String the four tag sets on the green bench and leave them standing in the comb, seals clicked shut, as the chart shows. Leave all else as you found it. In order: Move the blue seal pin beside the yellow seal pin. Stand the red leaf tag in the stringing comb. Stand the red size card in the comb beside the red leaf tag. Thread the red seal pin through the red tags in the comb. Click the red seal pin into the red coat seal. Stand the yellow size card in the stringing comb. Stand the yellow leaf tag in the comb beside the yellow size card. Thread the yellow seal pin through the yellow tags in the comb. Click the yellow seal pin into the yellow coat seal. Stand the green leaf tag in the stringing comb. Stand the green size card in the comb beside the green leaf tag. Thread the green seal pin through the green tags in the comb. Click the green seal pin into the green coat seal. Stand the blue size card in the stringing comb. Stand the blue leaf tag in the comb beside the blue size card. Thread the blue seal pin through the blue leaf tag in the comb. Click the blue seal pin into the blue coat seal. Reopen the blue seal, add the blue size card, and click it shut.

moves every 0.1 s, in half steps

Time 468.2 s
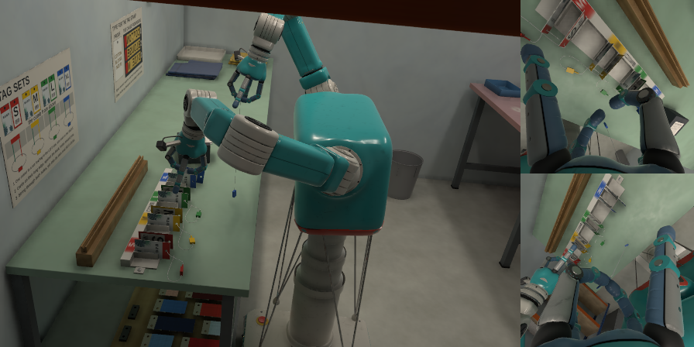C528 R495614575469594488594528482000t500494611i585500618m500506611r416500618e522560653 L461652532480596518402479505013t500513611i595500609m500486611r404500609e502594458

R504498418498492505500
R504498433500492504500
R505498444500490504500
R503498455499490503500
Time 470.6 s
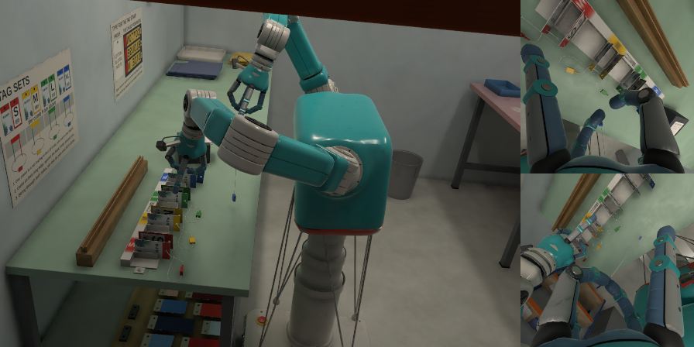C528 R496614554466592482594534496000t500494611i585500618m500506611r416500618e520560636 L461652532480596518402479505013t500513611i595500609m500486611r404500609e502594458

hold
hold
hold
hold
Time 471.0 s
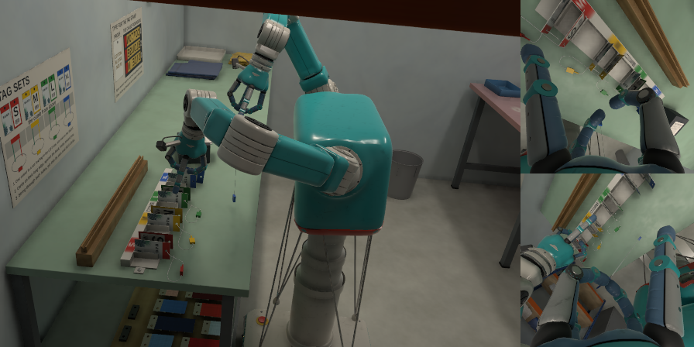C528 R496614554466592482594534496000t500494611i585500618m500506611r416500618e520560636 L461652532480596518402479505013t500513611i595500609m500486611r404500609e502594458

hold
hold
hold
hold
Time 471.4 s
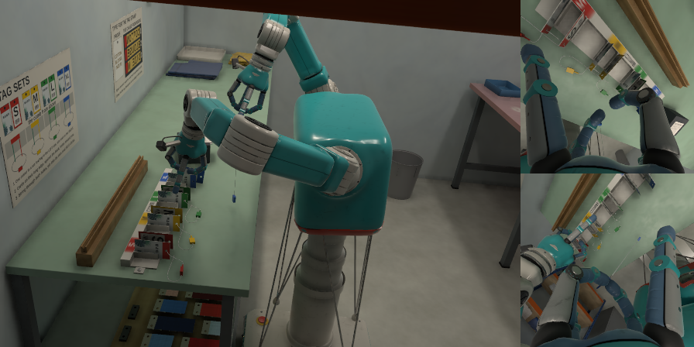C528 R496614554466592482594534496000t500494611i585500618m500506611r416500618e520560635 L461652532480596518402479505013t500513611i595500609m500486611r404500609e502594458

hold
Rt500506495m500493495
hold
hold
